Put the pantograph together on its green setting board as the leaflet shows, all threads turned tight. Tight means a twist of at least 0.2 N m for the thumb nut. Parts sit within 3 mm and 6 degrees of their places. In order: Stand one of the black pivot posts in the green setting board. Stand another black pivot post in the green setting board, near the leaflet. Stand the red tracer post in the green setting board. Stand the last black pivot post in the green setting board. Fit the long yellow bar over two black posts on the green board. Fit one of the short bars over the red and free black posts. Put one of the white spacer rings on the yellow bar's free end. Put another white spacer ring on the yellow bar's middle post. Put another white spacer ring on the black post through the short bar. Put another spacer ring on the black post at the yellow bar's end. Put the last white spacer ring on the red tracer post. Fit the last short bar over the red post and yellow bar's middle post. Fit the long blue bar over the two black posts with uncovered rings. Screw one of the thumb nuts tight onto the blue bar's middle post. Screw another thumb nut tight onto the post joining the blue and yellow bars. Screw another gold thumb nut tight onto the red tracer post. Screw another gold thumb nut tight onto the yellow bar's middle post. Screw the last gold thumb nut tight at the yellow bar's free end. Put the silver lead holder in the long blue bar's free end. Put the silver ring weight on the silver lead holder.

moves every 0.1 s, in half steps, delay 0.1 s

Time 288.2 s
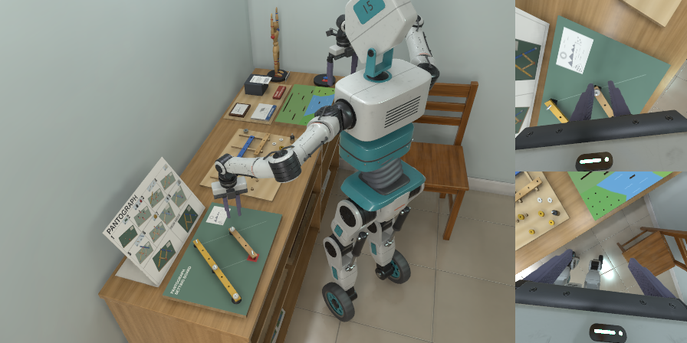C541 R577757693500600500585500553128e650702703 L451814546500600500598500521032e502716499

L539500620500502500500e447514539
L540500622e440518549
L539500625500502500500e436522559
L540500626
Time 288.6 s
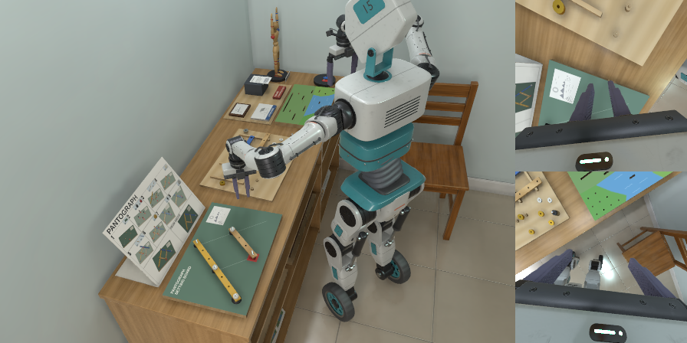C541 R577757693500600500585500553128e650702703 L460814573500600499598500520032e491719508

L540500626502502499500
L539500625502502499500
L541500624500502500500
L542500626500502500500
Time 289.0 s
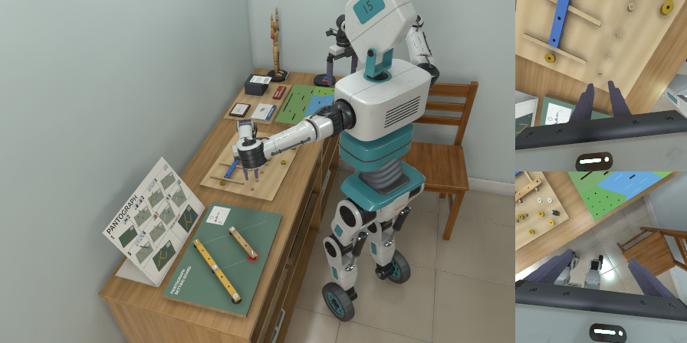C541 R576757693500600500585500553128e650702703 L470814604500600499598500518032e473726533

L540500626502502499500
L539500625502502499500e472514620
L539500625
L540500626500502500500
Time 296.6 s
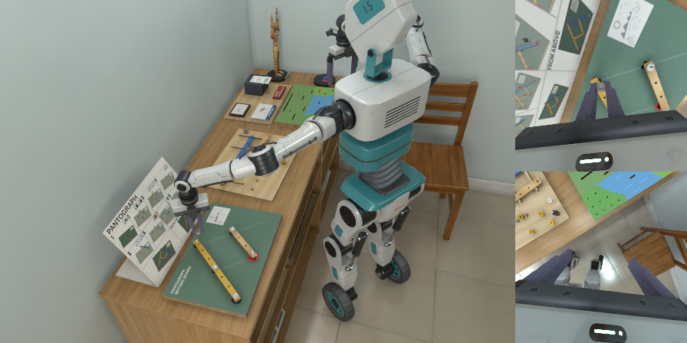C541 R576757693500600500585500553128e650702703 L414815520500600500598500521018e484722515

L495514487
L497512497
hold
hold
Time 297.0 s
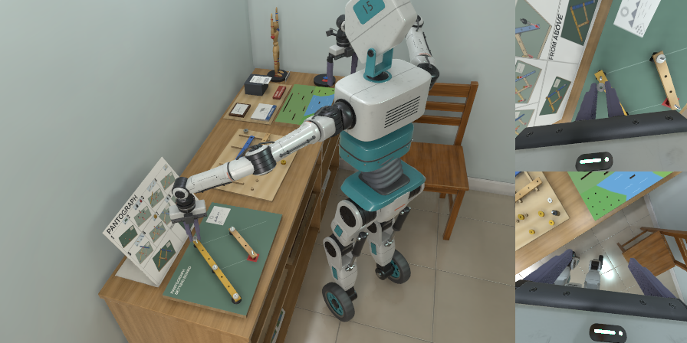C541 R577757693500600500585500553128e650702703 L413818518500600500598500521018e483723516

hold
L501502502
L500504506
L499506509
L499508509
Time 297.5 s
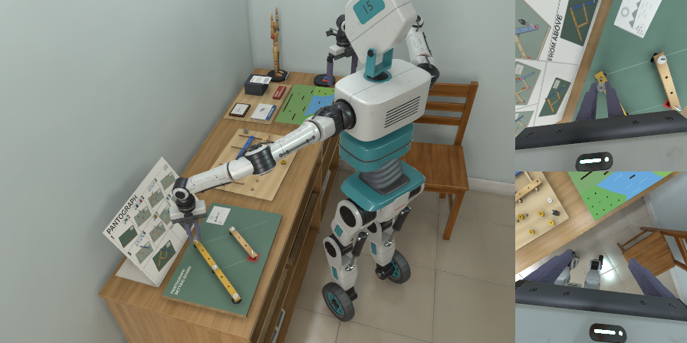C541 R577757693500600500585500553128e650702703 L413819519499600500598501521018e483723517

L499508509
L499506509502500499500
L500506504
L499506503
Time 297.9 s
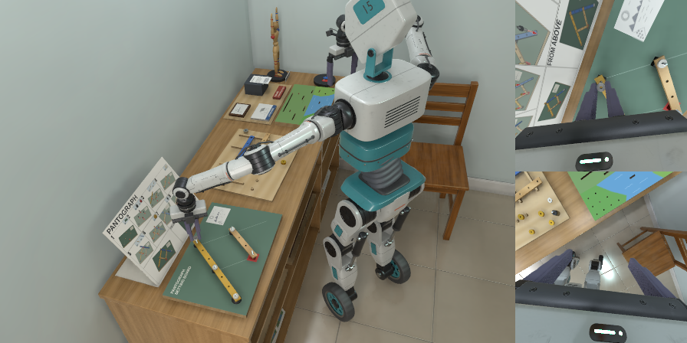C541 R577757693500600500585500553128e650702703 L413820521500600501598500521018e482723518

L501508502
L500510500
L500510500
L500510500
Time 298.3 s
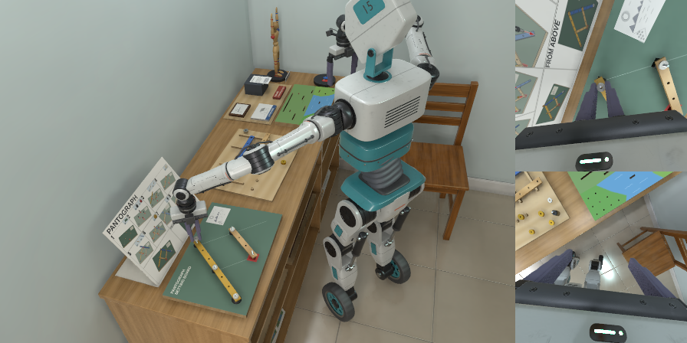C541 R577757693500600500585500553128e650702703 L413822521500600501598500521018e481723518

L500510500
L500510500
L500510500
L500510500
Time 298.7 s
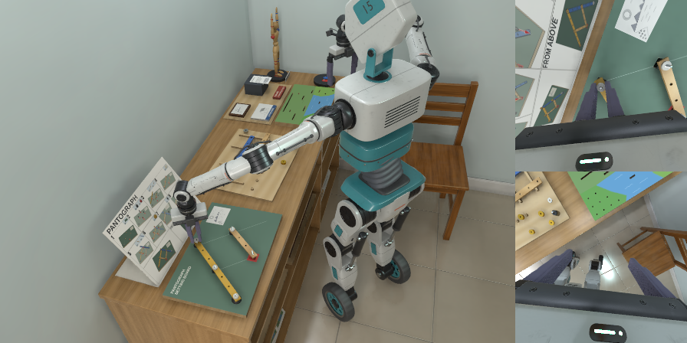C541 R577757693500600500585500553128e650702703 L413824521500600501598500521018e481724519

L500510500
L500510500
L500508500
hold
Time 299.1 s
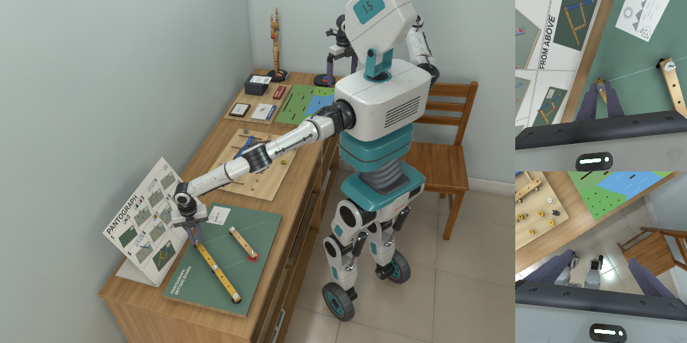C541 R577757693500600500585500553128e650702703 L413826521500600501598500521018e480724521

hold
hold
hold
L500502500500500500514
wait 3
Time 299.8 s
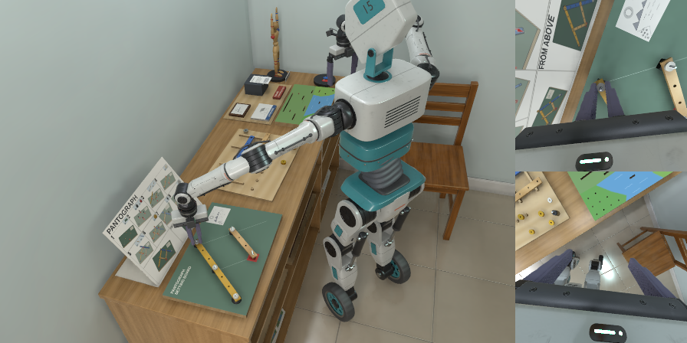C541 R577757693500600500585500553128e650702703 L413827521500600501598500521027e480725521

L500494500
L500484500
L502470504500498500500
L506456508499496498500e516494476
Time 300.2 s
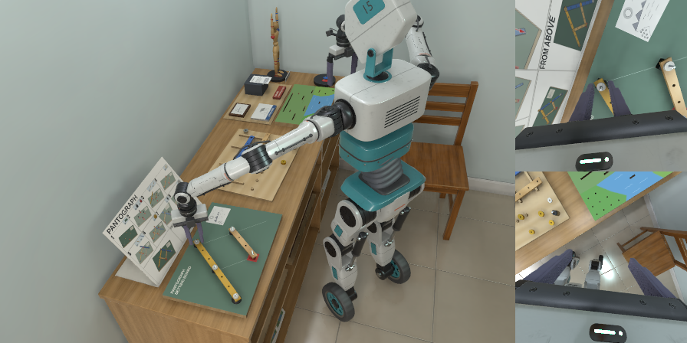C541 R576757693500600500585500553128e650702703 L413825521500600501598500521032e480724520

L513454521499492498500e524494468
L522462543500486500500
L534474566500478500500
L547490587500470500500
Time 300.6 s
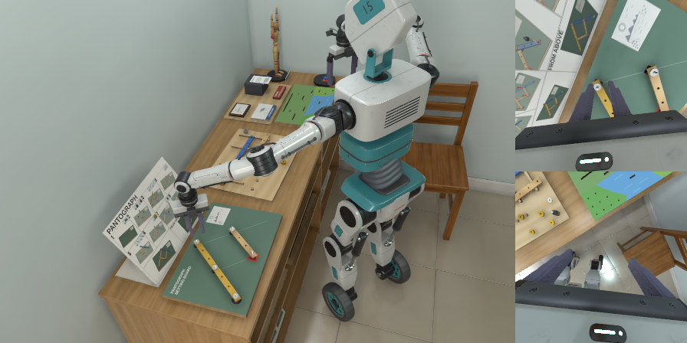C541 R576757693500600500585500553128e650702703 L415816526500600500596500527032e485722514

L556498602502464499500
L559500610501460497500e501500497
L560500613501460497500e494506507
L561500615502460499500
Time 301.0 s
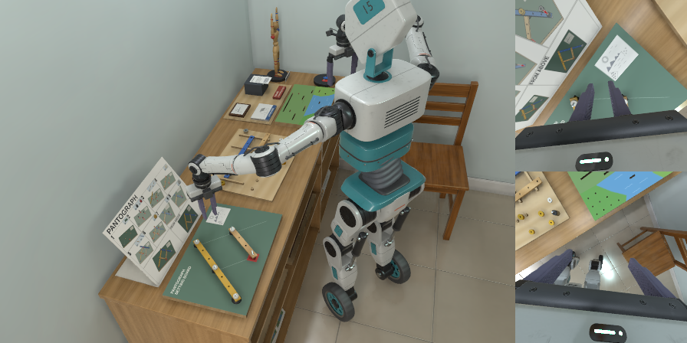C541 R577757693500600500585500553128e650702703 L427814547500600500586500551032e487721511

L562502613500460500500
L560500613500460500500
L560500613501460497500
L562500611501460497500
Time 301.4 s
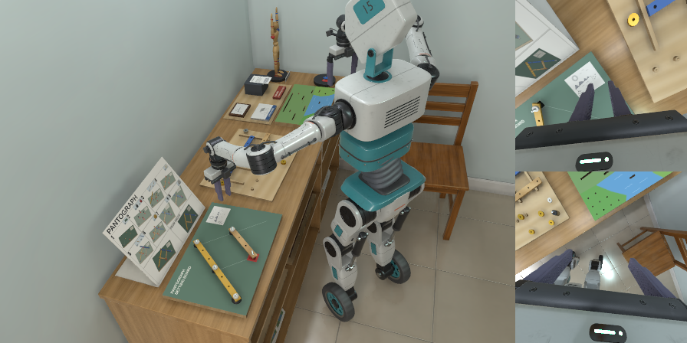C541 R577757693500600500585500553128e650702703 L443814576499600500564501577032e481722519

L560500612502460499500
L560502613502458499500
L560500613500458500500
L562500613499460498500e463516587
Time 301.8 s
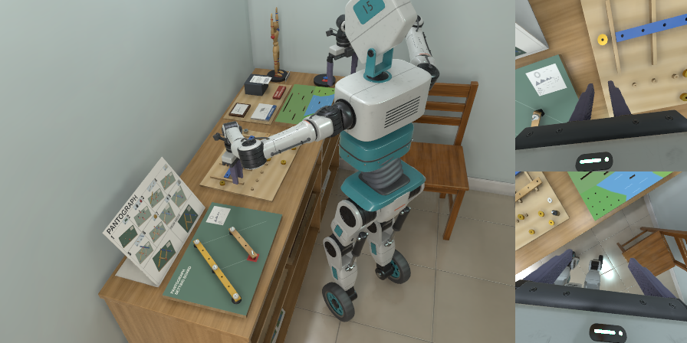C541 R577757693500600500585500553128e650702703 L456815601500600500537500593032e473727534

L560500613502460499500e468514596
L560500612502460499500e475516601
L562500611500460500500e482516607
L560498613500460500500e490512610
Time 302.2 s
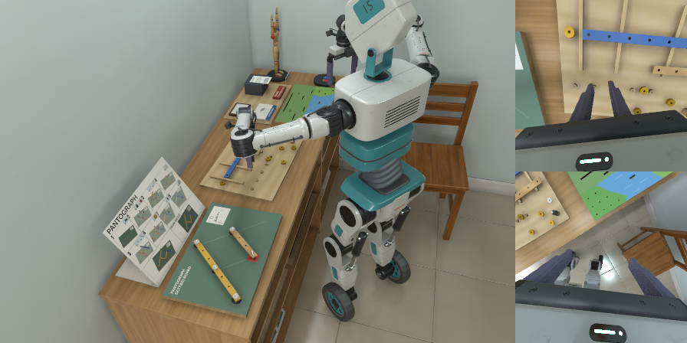C541 R577757693500600500585500553128e650702703 L468815623500600500512500599032e468729550

L560500612502460499500
L560500612503460501500
L560500613501462502500
L560500613500462500500
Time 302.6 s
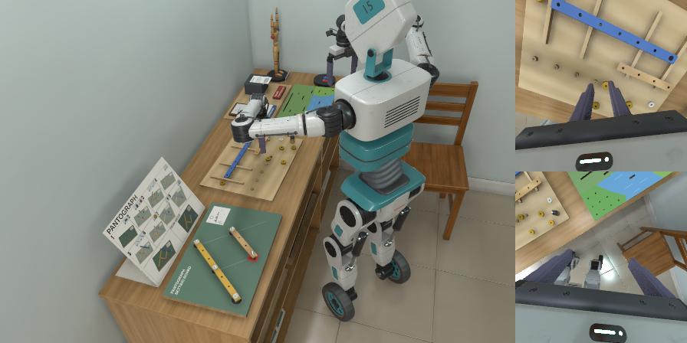C541 R576757693500600500585500553128e650702703 L482814648500600500481500598032e468732576

L560500612502460499500
L558500608503462501500
L552502598503466501500
L544504584503472501500
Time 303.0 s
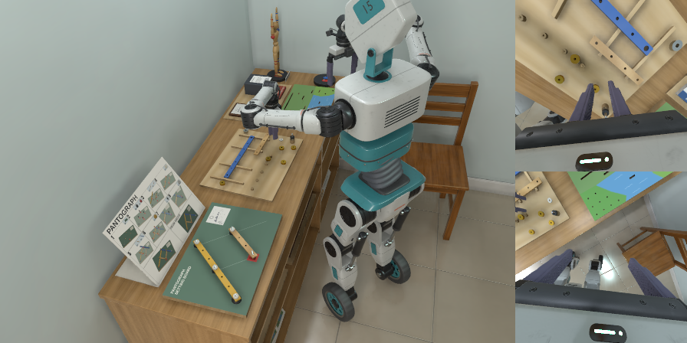C541 R576757693500600500585500553128e650702703 L495815673500600499453500588032e477736601

L531508559502480499500
L517512534502488499500
L507514517503494501500
L500512506
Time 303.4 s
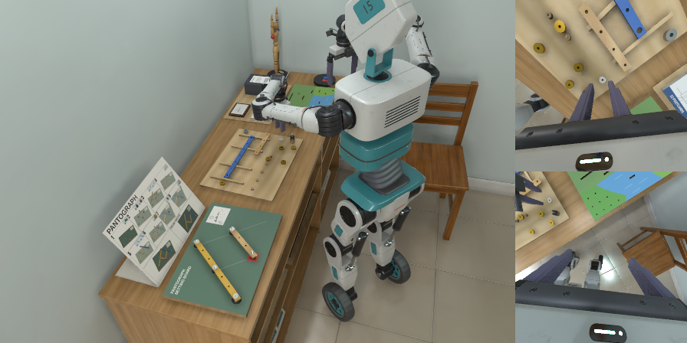C541 R577757693500600500585500553128e650702703 L503816686501600500439501579032e486738614

L499508503
L500502500500500500500
L500500500
hold
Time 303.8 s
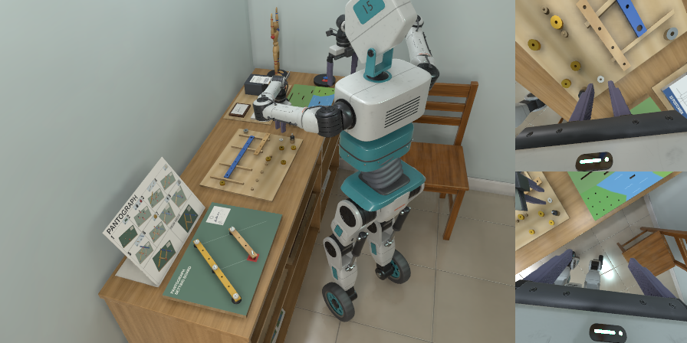C541 R576757693500600500585500553128e650702703 L503818687500600500438500579032e487738615

hold
L500516500
L499534498
L501548497
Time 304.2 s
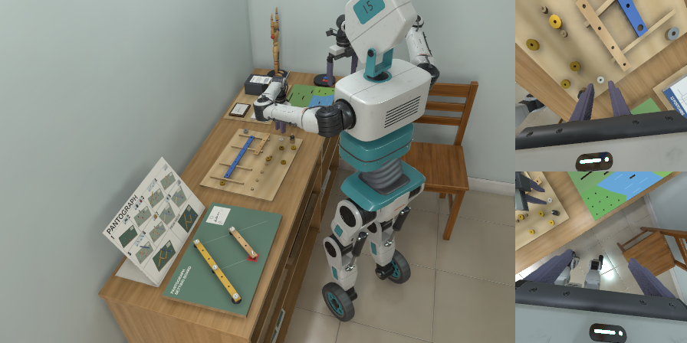C541 R577757693500600500585500553128e650702703 L503820687500600500438500579032e487739615

L500552500
L500548500
L498538501
L500524500
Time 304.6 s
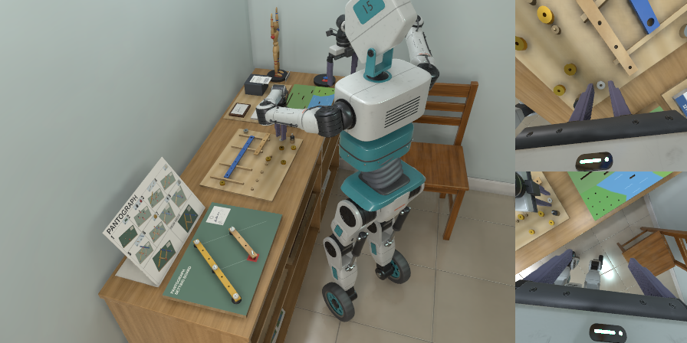C541 R577757693500600500585500553128e650702703 L503832687500600500439500579032e490745616

L500512500
hold
L500502500
L500500500500500500481
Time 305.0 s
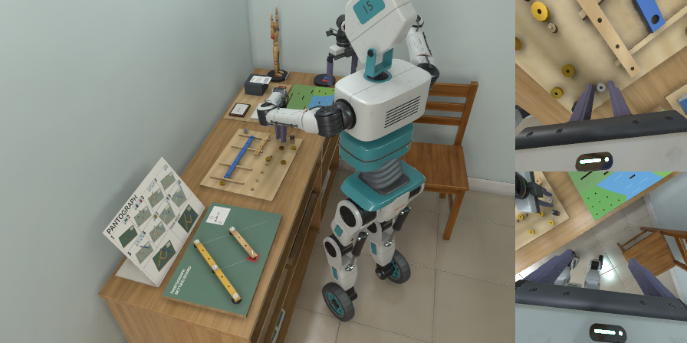C541 R577757693500600500585500553128e650702703 L503834687500600500438500579032e490746616

hold
L500500500
hold
hold
hold
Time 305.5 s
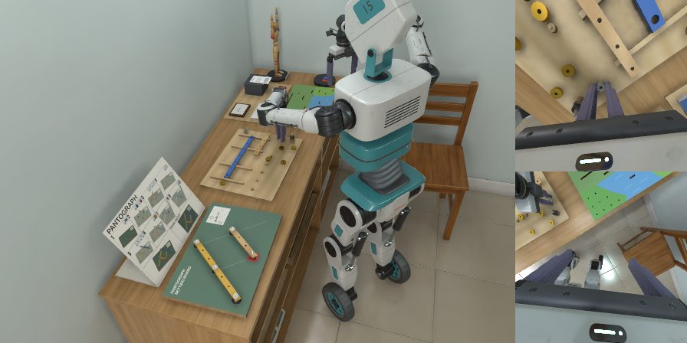C541 R577757693500600500585500553128e650702703 L503834687500600500439500579018e490746616

L500500500500500500494
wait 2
L500490500
L500476500
L500458500
L500444500
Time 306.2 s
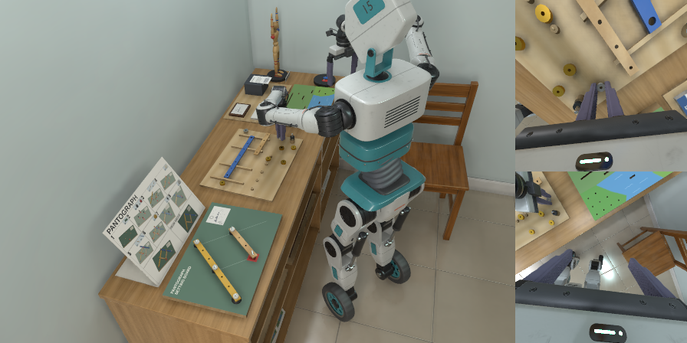C541 R577757693500600500585500553128e650702703 L503830687500600500438500579018e490745615

L499438498
L499440492e483466490
L495454474e474468479
L491470454e466478465
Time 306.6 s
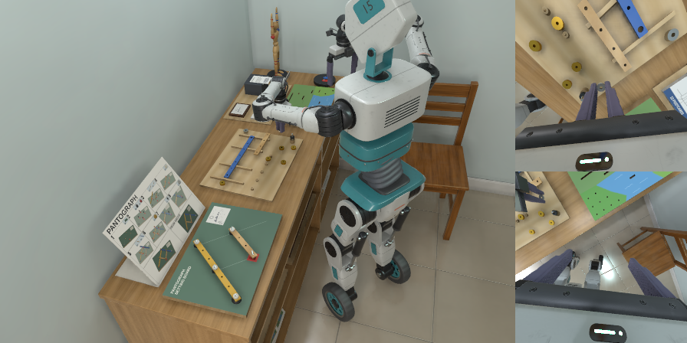C541 R577757693500600500585500553128e650702703 L503817686500600501439499579018e486738614

L487486427e454492437
L483496403499498498500
L478502386
L479502377497498499500
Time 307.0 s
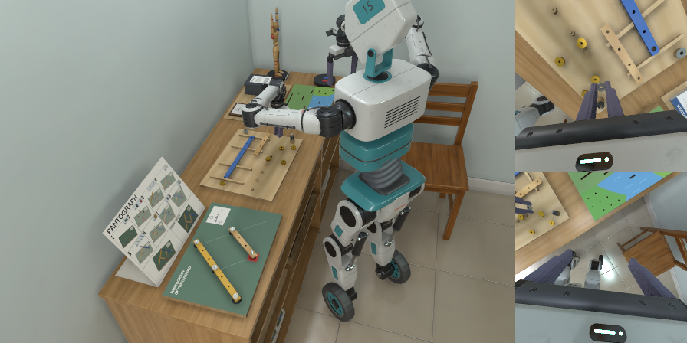C541 R576757693500600500585500553128e650702703 L499814668500600501438499578018e476735600

L477502373
L477502373497498499500
L477502373
L477502373
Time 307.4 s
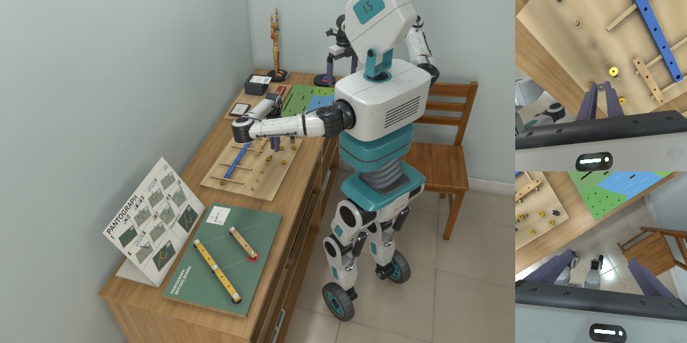C541 R576757693500600500585500553128e650702703 L494814640500600501437499577018e468734574

L477502373497498499500
L477502373
L477502373
L477500373497498499500
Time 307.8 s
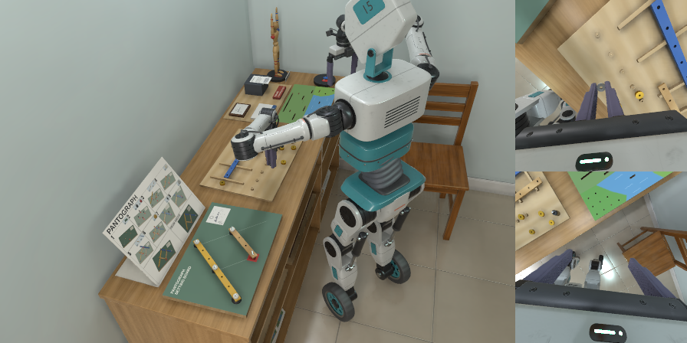C541 R576757693500600500585500553128e650702703 L489814612500600501436499577018e469730545

L477500373
L477500373
L478500375498498501500e588460389
L478500375
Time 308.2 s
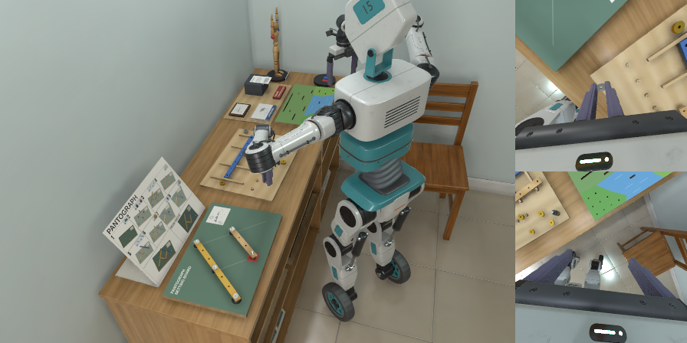C541 R576757693500600500585500553128e650702703 L484814584500600500435500576018e483721516

L478500375500498500500
L477500373
L477500373e597464453
L475500374498498501500e587472466
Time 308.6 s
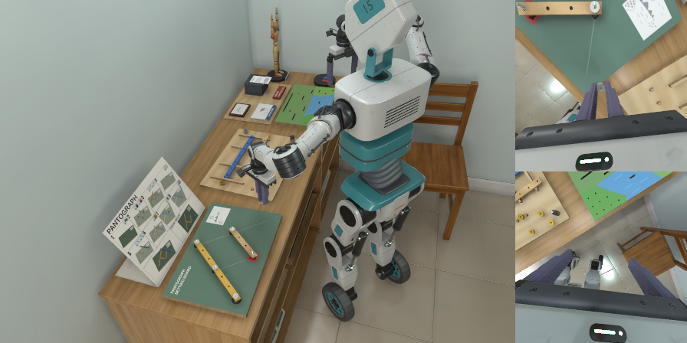C541 R577757693500600500585500553128e650702703 L479814556500600501434500575018e505711498

L478500375e580476473
L478500375e565482484
L477500377500498500500e554490488
L478500381
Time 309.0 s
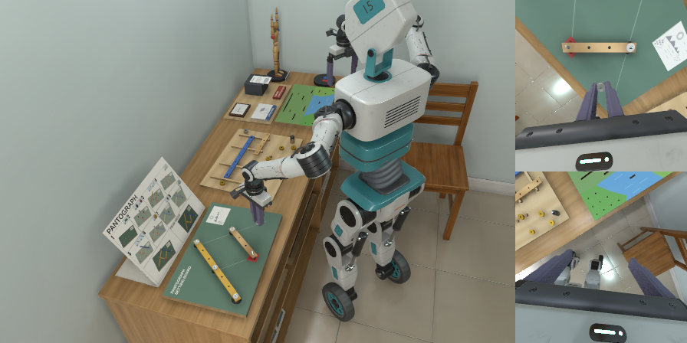C541 R577757693500600500585500553128e650702703 L474814528500600500433500574018e524706491

L484504398e517486499
L486506421e494476507
L489512448e484480509
L495516472e483492507
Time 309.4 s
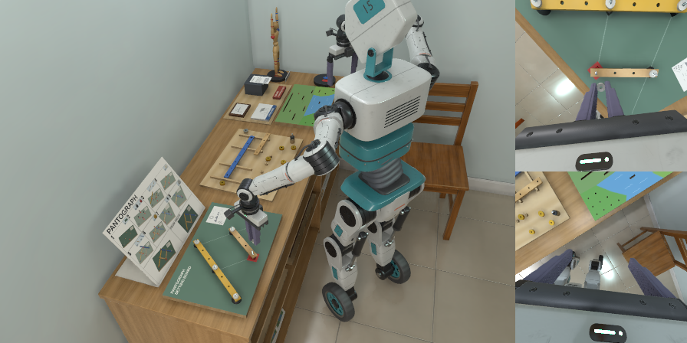C541 R577757693500600500585500553128e650702703 L470816507500600501433500574018e527702491

L499514487
L498510496
hold
hold
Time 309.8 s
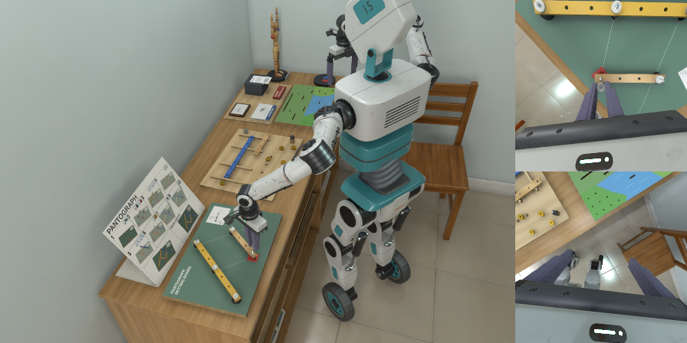C541 R577757693500600500585500553128e650702703 L470818505500600500433500574018e526702492

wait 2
L500502500
L497504499
L494506496
L494506496
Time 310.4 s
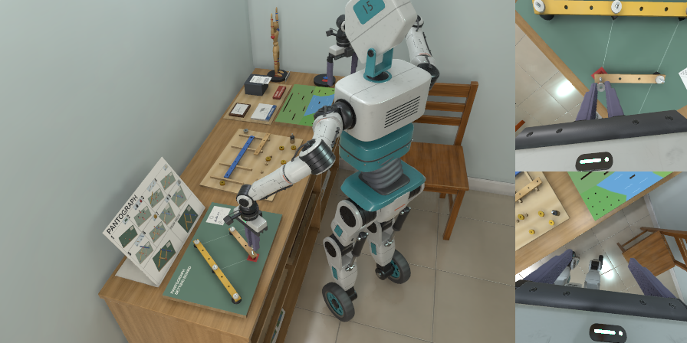C541 R577757693500600500585500553128e650702703 L470818505500600500433500574018e526703492

L494506496
L494506496
L494506496
L497508497
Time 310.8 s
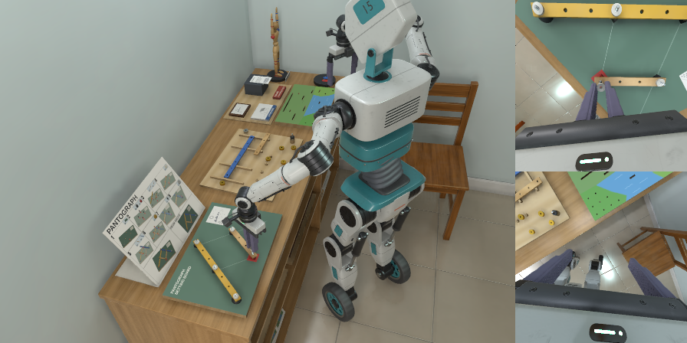C541 R577757693500600500585500553128e650702703 L468820504500600500433500574018e524704492

L498508496
L499508498
L500508500
L500510500498500501500
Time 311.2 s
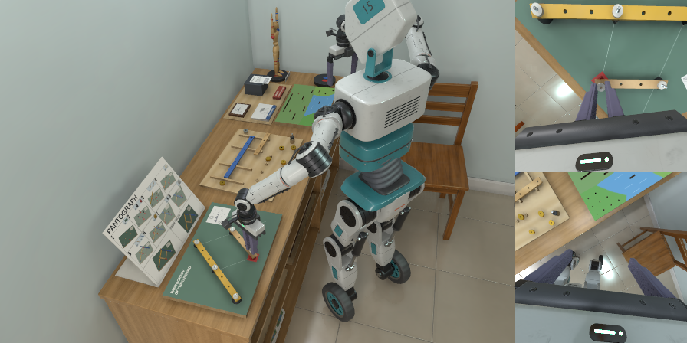C541 R577757693500600500585500553128e650702703 L468822503500600500433500574018e523705492

L500510500
L501510502
L500510500
L500510500
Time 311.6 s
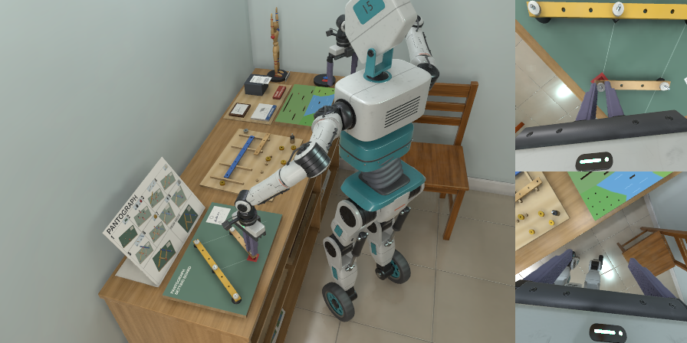C541 R577757693500600500585500553128e650702703 L468824503500600500433500574018e522706492

L500510500
L500510500
L500510500
hold
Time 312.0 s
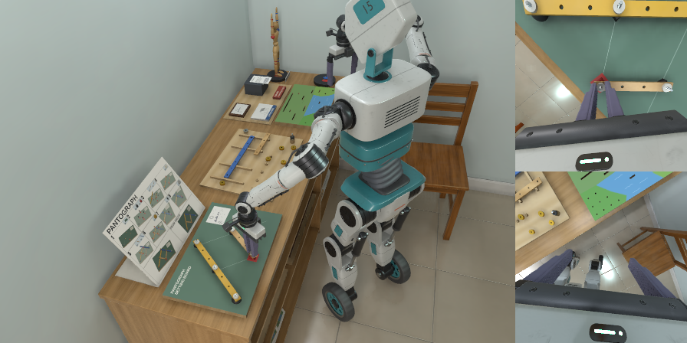C541 R577757693500600500585500553128e650702703 L468826503500600500433500574018e521707492

L500500500
hold
hold
hold
hold
hold
L500500500500500500518
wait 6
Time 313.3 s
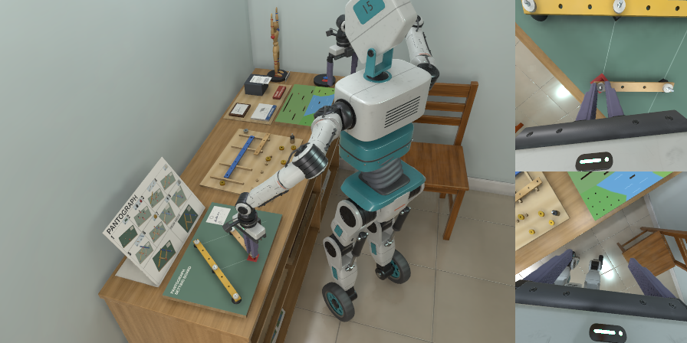C541 R577757693500600500585500553128e650702703 L468826503500600500433500574018e521707492

hold
hold
L500492500
L500480500
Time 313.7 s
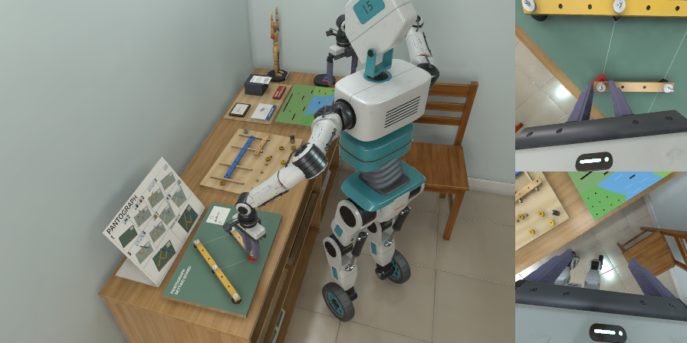C541 R576757693500600500585500553128e650702703 L468826503500600500433500574036e521707492

L500466504
L500456511
L503456527502496499500
L505464552502494499500
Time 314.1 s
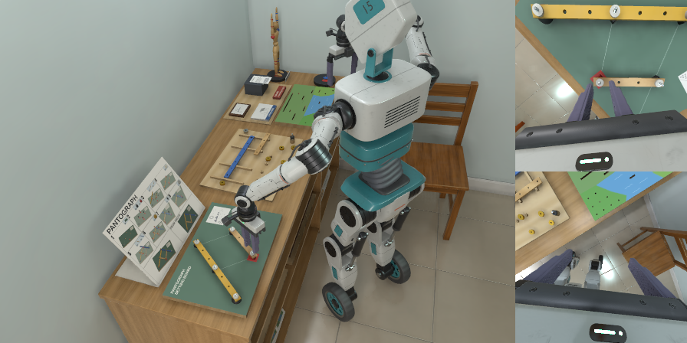C541 R577757693500600500585500553128e650702703 L468818505500600500433500574036e523703492

L505478580499494498500e484486509
L505494604499494498500
L506500619500492500500
L509500624500490500500
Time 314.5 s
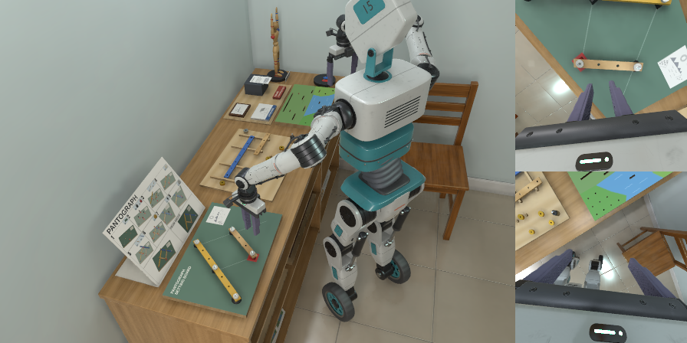C541 R577757693500600500585500553128e650702703 L469814525500600499429501570036e520699495

L508500627502490499500e438520522
L508502627502490499500e434536523
L508502627502490499500e428542530
L508500627500490500500
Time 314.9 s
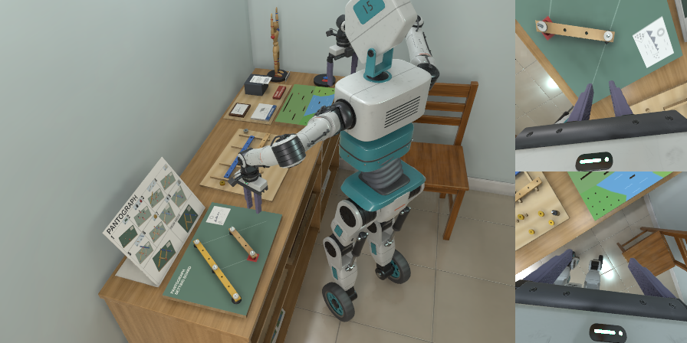C541 R577757693500600500585500553128e650702703 L471814553500600500424501565036e505703500

L508500629500490500500
L508500629502490499500
L508500627503490501500
L508500627501490502500
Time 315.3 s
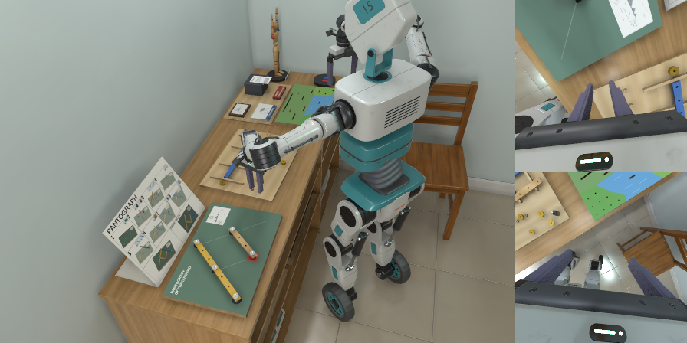C541 R576757693500600500585500553128e650702703 L473814581501600500419501559036e487714512

L508500627500490500500
L506500628502490499500
L508500627502490499500
L508500627501490502500e466544616
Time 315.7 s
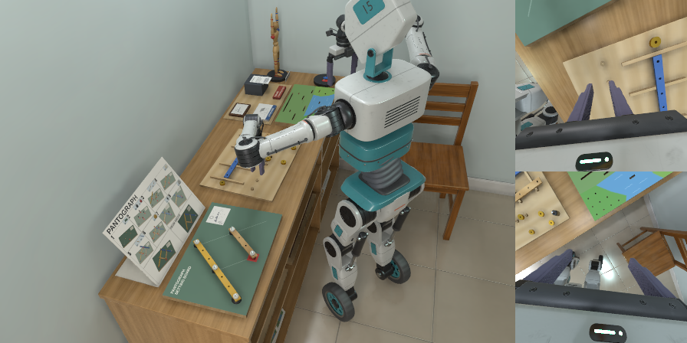C541 R576757693500600500585500553128e650702703 L475814613501600500414501552036e471732540

L508500629501490502500
L508500629501492502500
L508500627503492501500
L508500627503490501500
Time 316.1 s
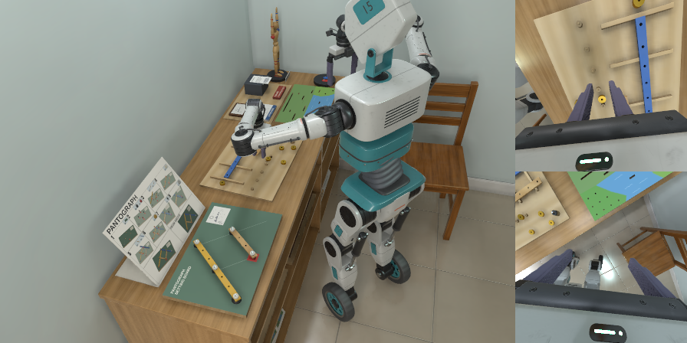C541 R576757693500600500585500553128e650702703 L476814638500600499411501546036e468738561

L509500626503490501500
L508500622501492502500
L504500609503494501500
L504504587503494501500
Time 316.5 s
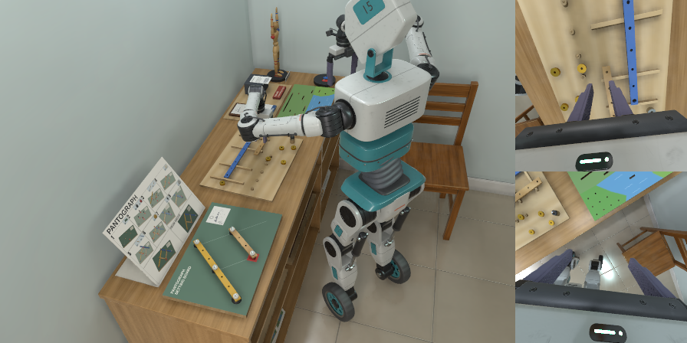C541 R577757693500600500585500553128e650702703 L478814665501600499408501540036e472742588

L501510560
L501516534503498501500
L498516516
L498512505
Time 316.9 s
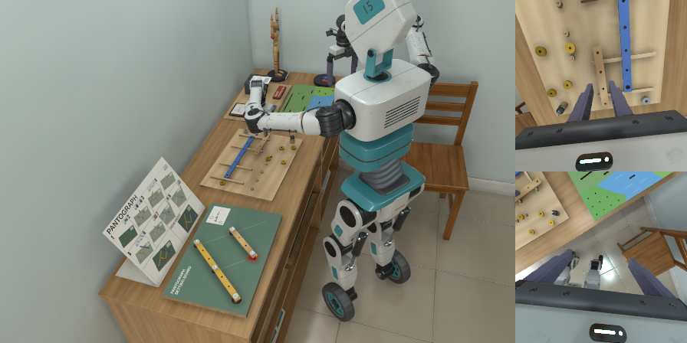C541 R577757693500600500585500553128e650702703 L479817677500600500407500537036e479743602

L500508500
hold
hold
L498512501
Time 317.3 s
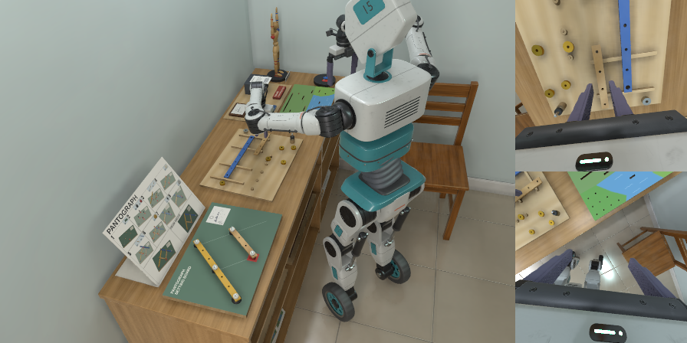C541 R577757693500600500585500553128e650702703 L479818677500600501407500537036e479744602

L498526501
L500538500498500501500
L499542498
L500540500
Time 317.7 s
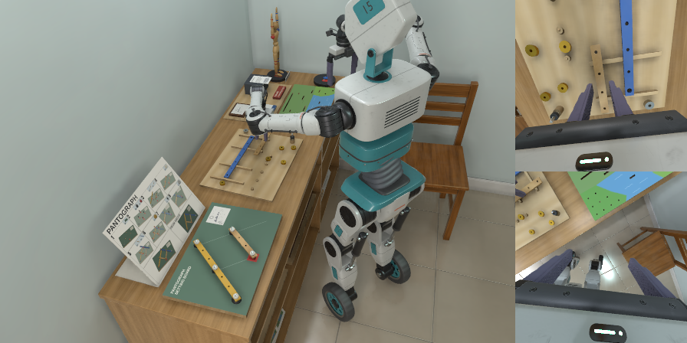C541 R577757693500600500585500553128e650702703 L479824677500600500407500537036e480746603

L500530500
L500520500
L500512500
hold
